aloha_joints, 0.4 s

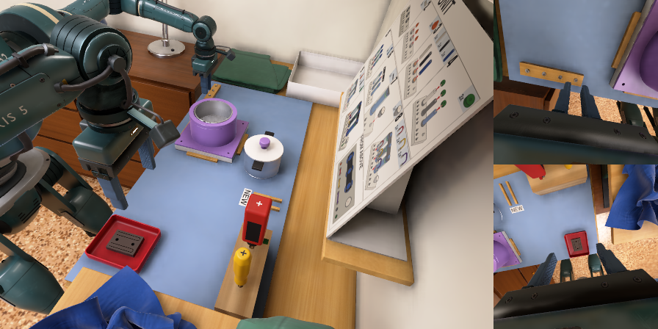R joints 115 22 -90 91 113 -98 71, 431 -49 293, 1 0 -100, 1 -100 0, 76. L joints 73 103 -84 101 92 -80 -2, 295 568 76, -1 0 -100, 0 -100 0, 20. Torso joints 388. Base. Camera 663 -300 654, -15 68 -71, 96 28 7
[1.275, 1.797, -1.462, 1.757, 1.598, -1.389, -0.039, 0.18, 2.005, 0.376, -1.565, 1.593, 1.974, -1.714, 1.234, 0.69, 0.388, 0.000, 0.000, 0.000]

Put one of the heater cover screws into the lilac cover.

[1.249, 1.786, -1.496, 1.751, 1.588, -1.328, -0.031, 0.18, 2.005, 0.376, -1.566, 1.593, 1.974, -1.714, 1.234, 0.69, 0.388, 0.000, 0.000, 0.000]
